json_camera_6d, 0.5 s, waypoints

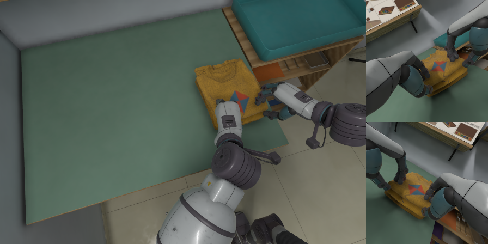R 273 -50 720, -29 18 94, -45 -89 3, 25, tips 21 35 153, 30 81 155, 6 81 154. L 141 -7 700, 8 6 99, 13 99 -7, 25, tips 21 -35 153, 30 -81 154, 6 -81 155. Base. Camera 721, 2 -38 -93
{"right": {"position": [0.273, -0.050, 0.720], "rotation": [-0.845, 0.417, -0.335, -0.451, -0.892, 0.028], "gripper": 0.025, "thumb": [0.021, 0.035, 0.153], "index": [0.030, 0.081, 0.155], "middle": [0.006, 0.081, 0.154]}, "left": {"position": [0.141, -0.007, 0.700], "rotation": [0.988, -0.136, -0.074, 0.131, 0.989, -0.071], "gripper": 0.025, "thumb": [0.021, -0.035, 0.153], "index": [0.030, -0.081, 0.154], "middle": [0.006, -0.081, 0.155]}, "base": [0.000, 0.000, 0.000]}

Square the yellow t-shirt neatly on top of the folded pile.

{"right": {"position": [0.273, -0.048, 0.733], "rotation": [-0.845, 0.417, -0.335, -0.451, -0.892, 0.028], "gripper": 0.025, "thumb": [0.021, 0.035, 0.153], "index": [0.030, 0.081, 0.155], "middle": [0.006, 0.080, 0.154]}, "left": {"position": [0.140, -0.005, 0.712], "rotation": [0.988, -0.135, -0.075, 0.130, 0.989, -0.070], "gripper": 0.025, "thumb": [0.022, -0.035, 0.153], "index": [0.030, -0.081, 0.154], "middle": [0.006, -0.081, 0.155]}, "base": [0.000, 0.000, 0.000]}
